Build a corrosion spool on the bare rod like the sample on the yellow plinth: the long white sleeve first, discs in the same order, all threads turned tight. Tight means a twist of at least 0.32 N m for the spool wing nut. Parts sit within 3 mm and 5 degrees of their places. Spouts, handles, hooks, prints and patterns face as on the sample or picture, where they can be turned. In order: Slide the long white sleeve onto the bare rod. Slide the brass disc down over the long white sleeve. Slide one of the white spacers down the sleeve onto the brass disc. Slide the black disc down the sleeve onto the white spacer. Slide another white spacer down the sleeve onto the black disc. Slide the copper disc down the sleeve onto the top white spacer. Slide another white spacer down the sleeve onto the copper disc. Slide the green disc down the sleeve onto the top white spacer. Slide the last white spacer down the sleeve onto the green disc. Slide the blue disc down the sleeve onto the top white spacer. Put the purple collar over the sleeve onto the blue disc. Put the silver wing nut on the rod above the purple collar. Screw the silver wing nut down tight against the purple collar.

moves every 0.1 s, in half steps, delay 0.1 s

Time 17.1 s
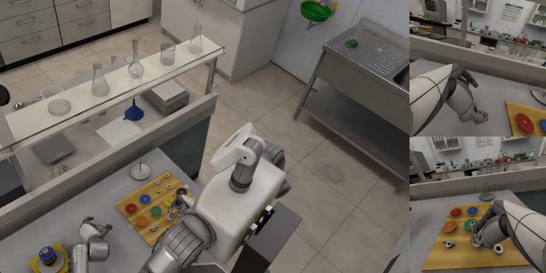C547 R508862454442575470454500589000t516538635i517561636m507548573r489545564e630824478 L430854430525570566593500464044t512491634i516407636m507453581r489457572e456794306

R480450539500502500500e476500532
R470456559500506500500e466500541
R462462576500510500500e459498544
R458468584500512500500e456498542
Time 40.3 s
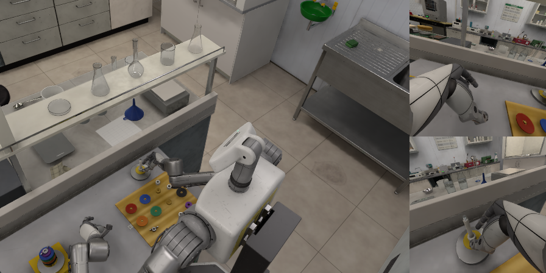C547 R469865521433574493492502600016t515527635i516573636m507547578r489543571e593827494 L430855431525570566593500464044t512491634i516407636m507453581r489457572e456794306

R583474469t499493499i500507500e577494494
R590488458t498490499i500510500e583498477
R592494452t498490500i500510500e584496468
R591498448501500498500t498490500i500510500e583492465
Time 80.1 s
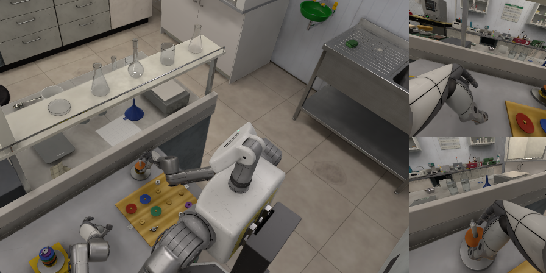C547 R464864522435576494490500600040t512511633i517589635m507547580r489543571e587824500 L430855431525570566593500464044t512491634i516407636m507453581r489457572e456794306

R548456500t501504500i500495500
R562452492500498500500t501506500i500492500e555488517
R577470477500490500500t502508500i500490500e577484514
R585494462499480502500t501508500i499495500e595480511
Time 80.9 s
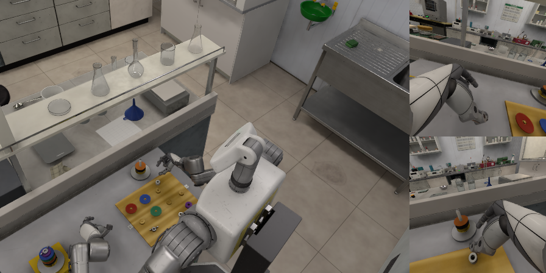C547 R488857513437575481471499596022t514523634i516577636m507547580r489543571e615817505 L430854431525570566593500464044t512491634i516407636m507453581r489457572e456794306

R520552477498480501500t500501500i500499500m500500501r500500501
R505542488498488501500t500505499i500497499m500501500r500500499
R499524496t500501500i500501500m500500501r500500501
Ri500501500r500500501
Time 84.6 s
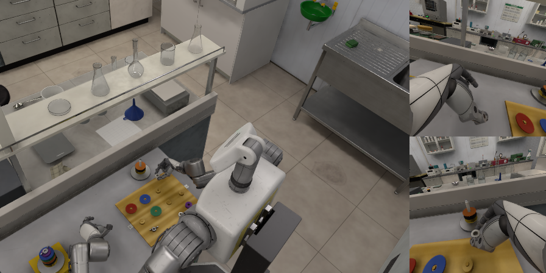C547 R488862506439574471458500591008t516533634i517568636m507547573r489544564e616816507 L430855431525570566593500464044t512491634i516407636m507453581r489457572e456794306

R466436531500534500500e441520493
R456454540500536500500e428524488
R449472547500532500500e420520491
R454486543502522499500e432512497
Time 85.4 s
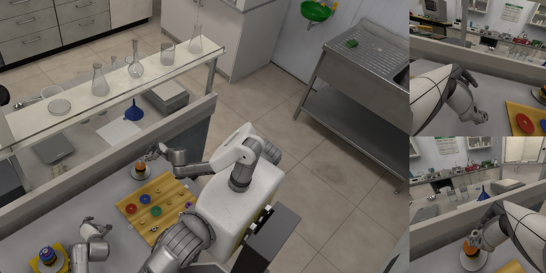C547 R472845521433574494492500600008t516533634i517568636m507547573r489544564e594820506 L430855431525570566593500464044t512491634i516407636m507453581r489457572e456794306

hold
R499500498
R485502498
R472504498498500499500
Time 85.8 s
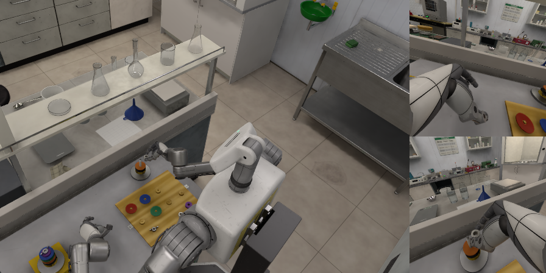C547 R471845521433574495492500600008t516533634i517568636m507547573r489544564e594821506 L430854431525570566593500464044t512491634i516407636m507453581r489457572e456794306

R468506497
R472510498
R485512498
R498516499
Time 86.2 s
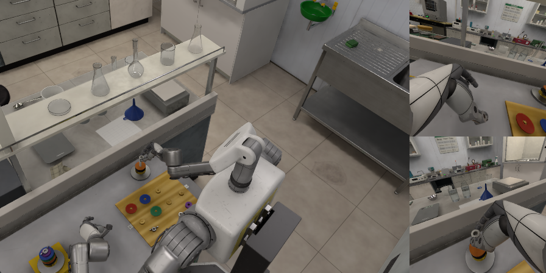C547 R465846521433574494492501600008t516533634i517568636m507547573r489544564e588821505 L430855431525570566593500464044t512491634i516407636m507453581r489457572e456794306

R504516499e498498501
R502514499
R502516501
R502522501
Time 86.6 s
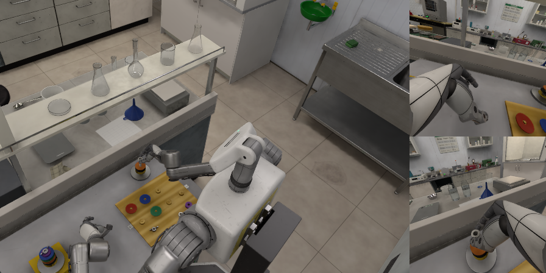C547 R464850521433574494492501600008t516533634i517568636m507547573r489544564e587821504 L430854431525570566593500464044t512491634i516407636m507453581r489457572e456794306

R502532499
R504540499
R504538499
R502528501t501504499i500496499m500500499r500501499e497502497
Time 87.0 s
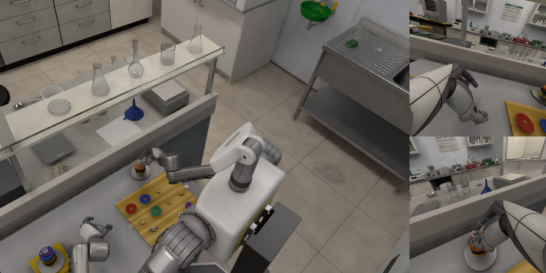C547 R464857521433574494492501600008t516533634i517568636m507547573r489544564e588823501 L430855431525570566593500464044t512491634i516407636m507453581r489457572e456794306

R502516501t500501500i500499500r500500499
Rt500499500i500501500m500500501r500499500
Rm500500501r500499501
Rt500499500i500501500
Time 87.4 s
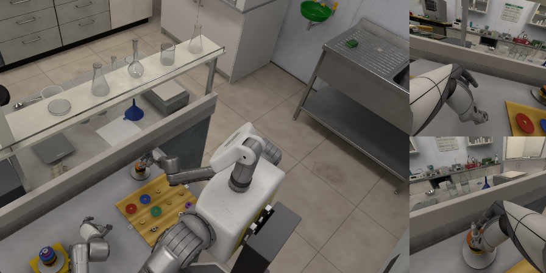C547 R464861521433574494492501600010t515532634i517569636m507547573r489544564e588823501 L430855431525570566593500464044t512491634i516407636m507453581r489457572e456794306

Rt500499500i500501500
Rt500497500i500503500
Rt500497500i500504500
Rm500500502r500500503
Rm500499504r500500505
Rr500500505
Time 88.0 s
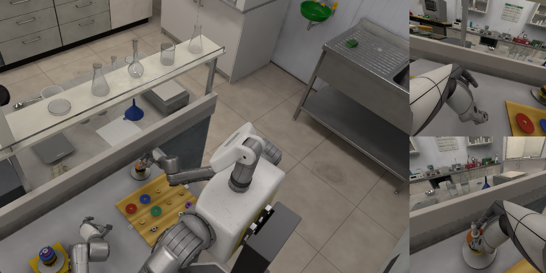C547 R464861521433574494492501600015t515528634i517573636m507547573r489544565e588823501 L430855431525570566593500464044t512491634i516407636m507453581r489457572e456794306

Ri499500500m500499503
Rm500500502r500500502
Rm500500502
hold
R504496499m499501502
R515484500
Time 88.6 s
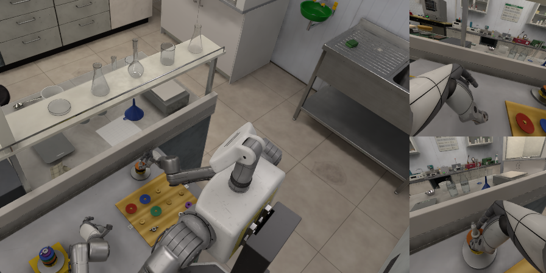C547 R464861521433574494492501600015t515528634i516574636m507546578r489544571e588823501 L430855431525570566593500464044t512491634i516407636m507453581r489457572e456794306

R528472502
R543458498
R553452490t500499500
R555466461500498500500t499495500i500504500e546496501
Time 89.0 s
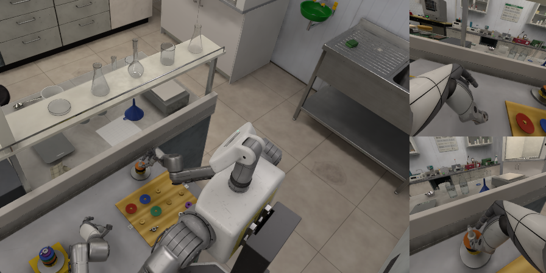C547 R467857521433574494492501600016t515528634i516574636m506547580r489544571e593823502 L430855431525570566593500464044t512491634i516407636m507453581r489457572e456794306

R551486433500494500500t499492500i500507500
R545502413500490500500t498490500i500510500
R541510406500486500500t498490500i500510500e538512468
R541514406500484500500t498490500i500510500e538508474
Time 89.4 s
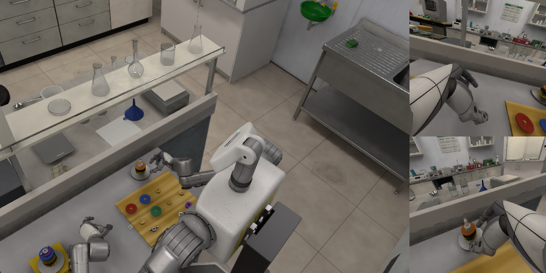C547 R479852508434574491488501599027t514521634i516581636m506547580r489544571e603824499 L430854431525570566593500464044t512491634i516407636m507453581r489457572e456794306

R541514406500482500500e539506476
R539514407500480500500e539504476
R539514407500478500500e539502476
R539520409500480500500e536504473
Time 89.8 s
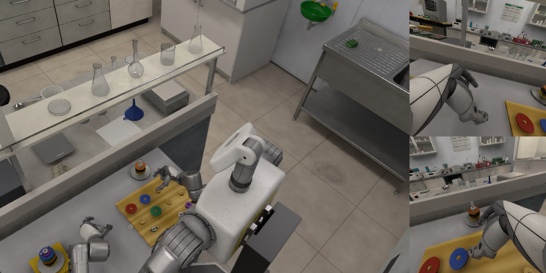C547 R488855488435575484476500597042t512511634i516591636m506547580r489544571e611825493 L430854431525570566593500464044t512491634i516407636m507453581r489457572e456794306

R536524410500484500500e530506468
R527536423500488500500
R517546439498490501500
R506546465498492501500
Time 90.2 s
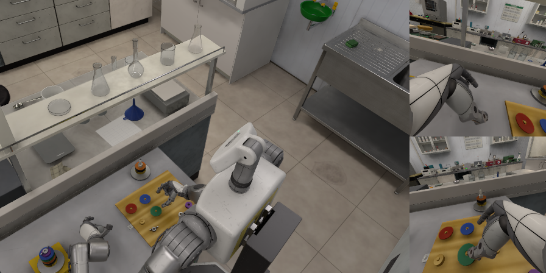C547 R495861469438575477465500594042t512510634i516591636m506547580r489544571e618827485 L430854431525570566593500464044t512491634i516407636m507453581r489457572e456794306

R498538486
R498522499e492502502
hold
hold
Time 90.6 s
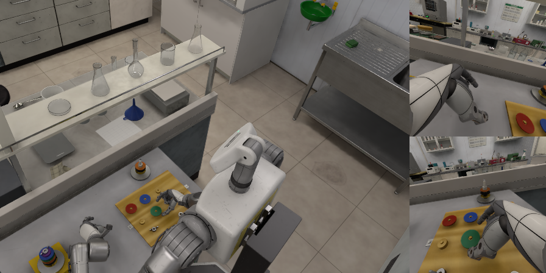C547 R495869464439575474462500592042t512510634i516591636m506547580r489544571e618828482 L430855431525570566593500464044t512491634i516407636m507453581r489457572e456794306

hold
R495508497
R486518496
R484520494
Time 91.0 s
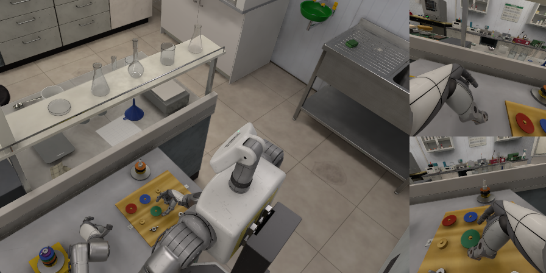C547 R495869464439575474462500592042t512510634i516591636m506547580r489544571e617828482 L430854431525570566593500464044t512491634i516407636m507453581r489457572e456794306

R488516493
R490514495
R490512495
R495508497
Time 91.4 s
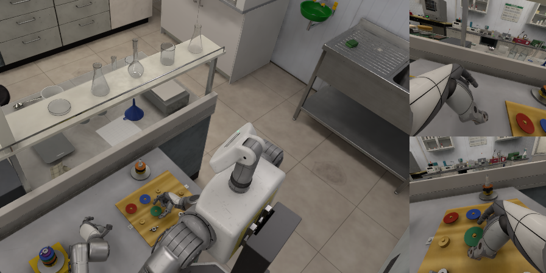C547 R491874463439575474462500592042t512510634i516591636m506547580r489544571e614830480 L430855431525570566593500464044t512491634i516407636m507453581r489457572e456794306

hold
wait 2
Rt501503500i500497500
hold
Ri500497500
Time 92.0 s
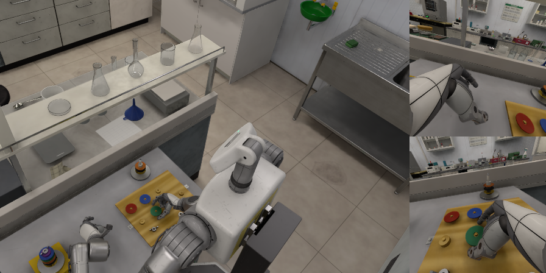C547 R490875462439575474462500592041t512511634i516590636m506547580r489544571e613830479 L430855431525570566593500464044t512491634i516407636m507453581r489457572e456794306

Rt500502500i500496500
Ri500496500
Rt500502500i500495500
Ri500494500
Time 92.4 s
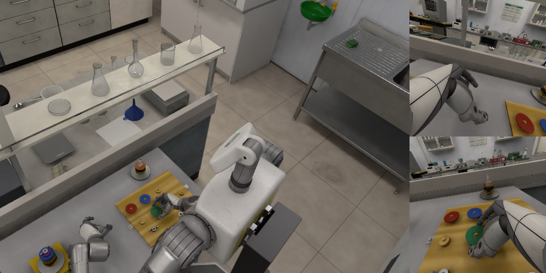C547 R490875462439575474462500592036t513514634i516585636m506547580r489544571e613830479 L430855431525570566593500464044t512491634i516407636m507453581r489457572e456794306

Rt500502500i500494500
Rt500501499i500496499
Rt500505499i500494499m500500497r500500497
Rt500505500i500495499
Rt500507500i500494499m501500496r500500497
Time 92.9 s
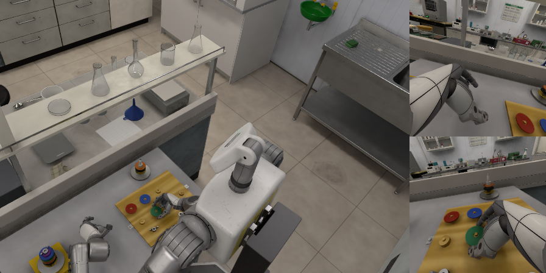C547 R490875462439575474462500592034t513514634i516581636m506547579r489544570e613830479 L430855431525570566593500464044t512491634i516407636m507453581r489457572e456794306

Rm501500497r500500497
Rm500500497r500500497
R502496499t500506499m500500497r500501497
R502480501e497496509
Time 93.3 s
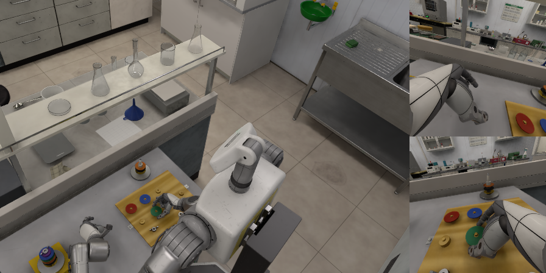C547 R490875462439575474462500592034t513514634i516581635m507547575r489544566e613830479 L430855431525570566593500464044t512491634i516407636m507453581r489457572e456794306

R502462501e498496515
R499450511e495496518
R492446523t500506500m500501499e490496524
R482446543500502500500e480492531
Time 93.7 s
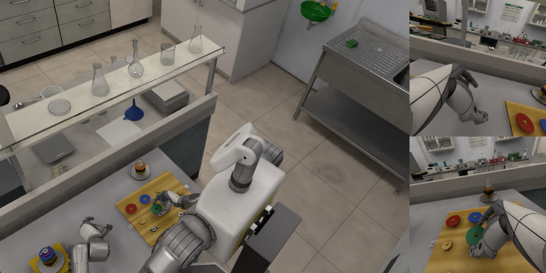C547 R490868463439575474462500592034t513514634i516581635m507547573r489545564e613830482 L430855431525570566593500464044t512491634i516407636m507453581r489457572e456794306

R475452562500506500500e474490537
R467456577500510500500t500507500e466490541
R463458586501514502500t500507499e461492539
R462458589502518501500t500506499e458492534
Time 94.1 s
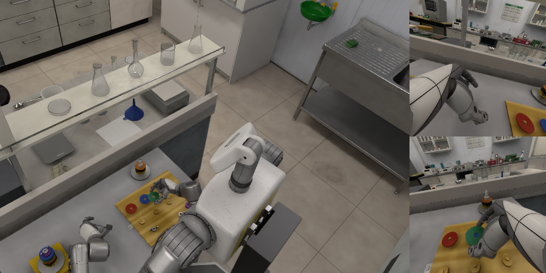C547 R484858475438575477465501594034t513514634i516581635m507548572r489545564e608828489 L430855431525570566593500464044t512491634i516407636m507453581r489457572e456794306

R464460588502520499500t499506499i501494499e454492528
R462460589500520500500t499506500e450492528
R462464589500520500500t499506500e449492526
R462472591502518499500t500506500e450488528
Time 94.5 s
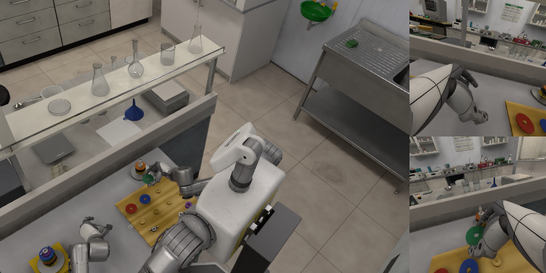C547 R475850495435575485478500598034t513514634i516581635m507548572r489545564e598826496 L430855431525570566593500464044t512491634i516407636m507453581r489457572e456794306

R462480591502516499500t500507500e452486529
R466494581501512502500t500507500e462486526
R473508569501508502500t500507500e470488519
R483514549t500506500i501494500e481492512
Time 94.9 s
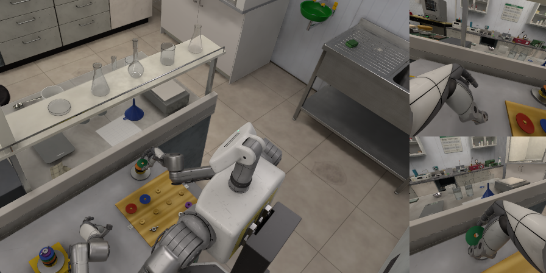C547 R466846514434575492489500599034t513514634i516581635m507548572r489545564e589823502 L430855431525570566593500464044t512491634i516407636m507453581r489457572e456794306

R492516528502502499500t500506499e487496506
R498518513t499507499
R501518504500502500500t499506499
Rt499506499
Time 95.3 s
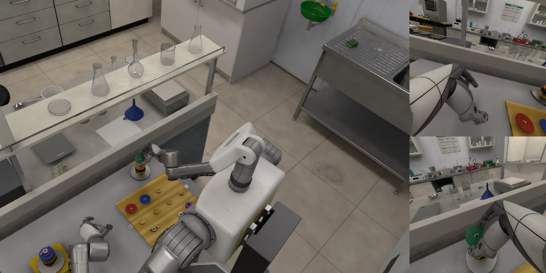C547 R463850521434575494491500600034t513514634i517581636m507548572r489545564e586822504 L430854431525570566593500464044t512491634i516407636m507453581r489457572e456794306

R504502499t499506500
Rt499506500
Rt499507500
Rt499507499
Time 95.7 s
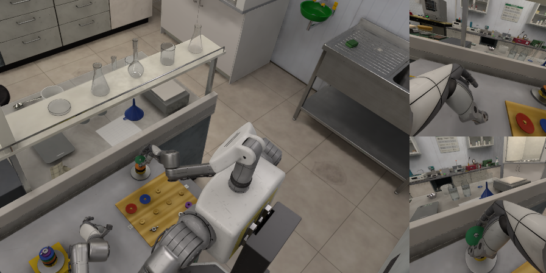C547 R463851521434575495492500600034t513514634i517581636m507548572r489545564e587822503 L430855431525570566593500464044t512491634i516407636m507453581r489457572e456794306

R502500499t499506499
Rt499506499
R502504501t499506500
R502508501t500507500
R502510499t500507500
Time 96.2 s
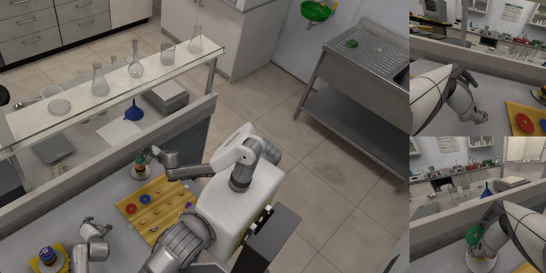C547 R463852521434575495492500600034t513514634i517581636m507548572r489545564e587822503 L430855431525570566593500464044t512491634i516407636m507453581r489457572e456794306

R502510499t500506499
R504516499t500506499
R502524499t500506499
R502526501t500507500
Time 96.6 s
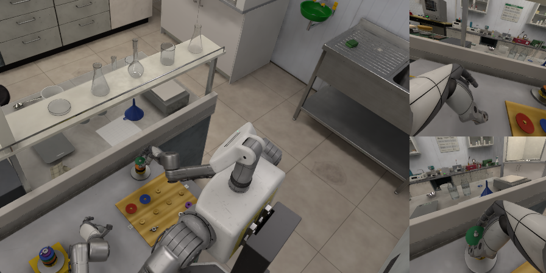C547 R463855521434575494492500600034t513514634i517581636m507548572r489545564e587823501 L430855431525570566593500464044t512491634i516407636m507453581r489457572e456794306

R504524501t500505500i500496499e499500498
R504516501t500502500i500499500
Rt500499500i500501500
hold
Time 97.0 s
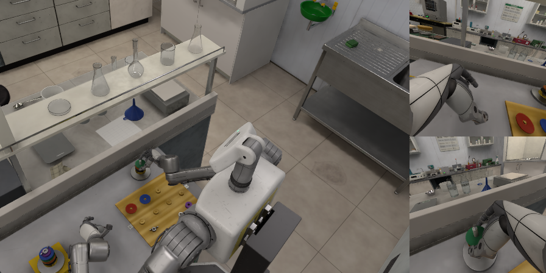C547 R463860521434575494492500600034t513514634i516582636m507548572r489545564e587824500 L430854431525570566593500464044t512491634i516407636m507453581r489457572e456794306

Rt500499500
R502498499t500499500i500501500
Rt499497500i500503500
Rt499496500i500506500m500500503r500499502
Rt500498500i500506500m500499505r500499504
Rt500501500m500499506r500499505
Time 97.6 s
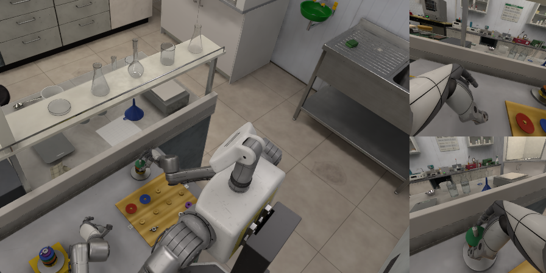C547 R463860521434575494492500600040t512510634i516586636m507548572r489545565e587824500 L430855431525570566593500464044t512491634i516407636m507453581r489457572e456794306

Rm500500505r500500504
Rt501502500r500500503
hold
Rt500501500
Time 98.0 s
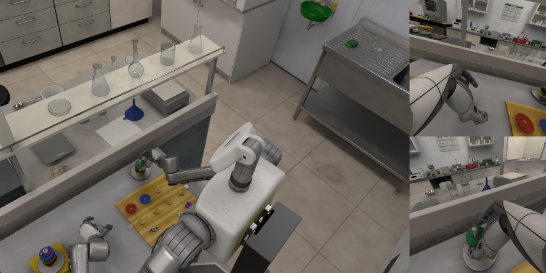C547 R463860521434575494492500600041t512511634i516589636m507547579r489544570e587824500 L430855431525570566593500464044t512491634i516407636m507453581r489457572e456794306

Rt500501500
R504496501m500500501
R517484501
R532468501t500499500i500499500
R549454498t501503500i500495500
R563452487t501506500i500492500e557490514
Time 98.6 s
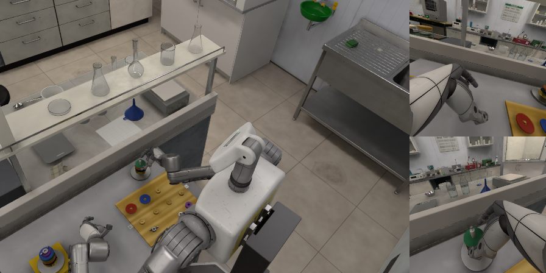C547 R466857521434575495492500600040t512512634i516589636m507547580r489544571e590823501 L430855431525570566593500464044t512491634i516407636m507453581r489457572e456794306

R573468464501496502500t502510500i500490499e567496501
R577490437500494500500t502508500i500494499e574504482
R579504422500492500500t501508500i500495500e576506469
R578510418500490500500i500497500e577502464
